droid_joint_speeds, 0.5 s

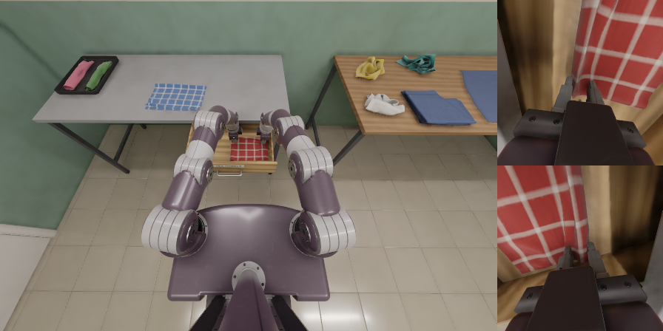R joints -10 74 19 41 0 35 -79, 620 -87 705, 18 3 -98, 98 -2 18, 30. L joints -11 91 -19 65 0 32 -80, 625 79 708, 19 -4 -98, -98 1 -19, 30. Torso joints 667. Base. Head 0 62. Camera 9 0 1524, 47 0 -88, 0 -100 0

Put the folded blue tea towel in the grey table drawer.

[0.01, -0.21, 0.19, 0.15, 0.02, -0.44, -0.03, 0.71, 0.01, -0.13, 0.04, 0.26, 0.00, -0.45, -0.01, 0.71, 0.000, 0.000, 0.000, 0.000, 0.00, 0.00]
